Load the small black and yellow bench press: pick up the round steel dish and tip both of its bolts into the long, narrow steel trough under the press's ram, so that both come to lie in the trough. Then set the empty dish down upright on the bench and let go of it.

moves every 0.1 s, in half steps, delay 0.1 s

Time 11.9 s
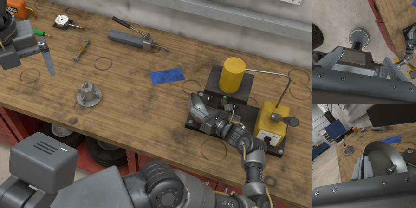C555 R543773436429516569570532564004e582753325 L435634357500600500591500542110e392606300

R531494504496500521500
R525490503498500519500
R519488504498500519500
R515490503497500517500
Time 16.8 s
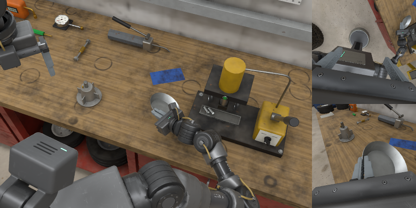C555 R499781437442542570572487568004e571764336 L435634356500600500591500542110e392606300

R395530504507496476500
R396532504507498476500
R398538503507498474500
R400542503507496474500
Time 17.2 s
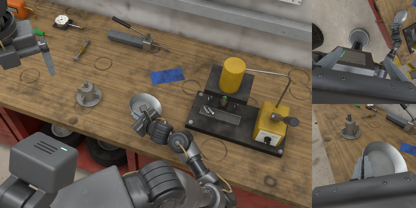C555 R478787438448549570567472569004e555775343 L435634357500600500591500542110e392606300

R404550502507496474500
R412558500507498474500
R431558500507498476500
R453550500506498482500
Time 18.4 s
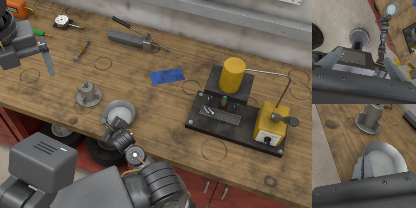C555 R451807439460556573554450568004e524787342 L435634356500600500591500542110e392606300

R498486492
R494470483
R495450475
R496438470
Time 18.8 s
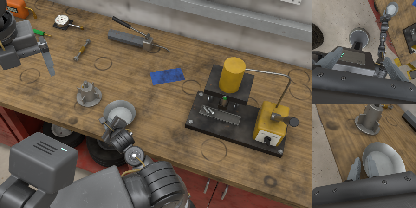C555 R451803437461556573554450567019e524787341 L435634357500600500591500542110e392606300

R497426468
R500424469
R501434477
R501456485
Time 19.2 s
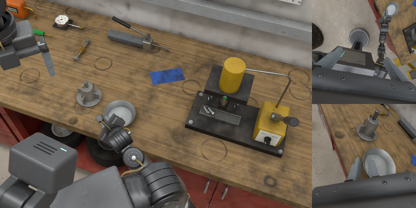C555 R451790432461556573554450567019e524787341 L435634356500600500591500542110e392606300

R501476494
hold
hold
hold
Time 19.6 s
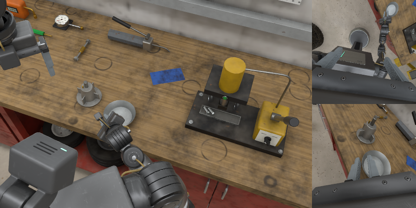C555 R451784430461556573554450567019e523787342 L435634357500600500591500542110e392606300

hold
hold
hold
hold
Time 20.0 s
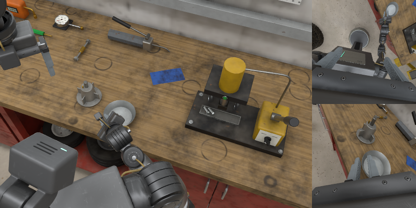C555 R451784430461556573554450567019e523787342 L435634356500600500591500542110e392606300

hold
hold
hold
hold
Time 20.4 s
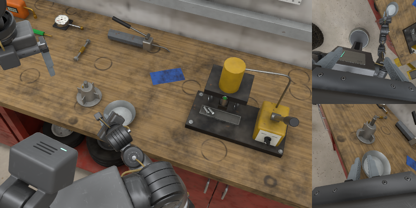C555 R451784430461556573554450567019e523787342 L435634357500600500591500542110e392606300

done
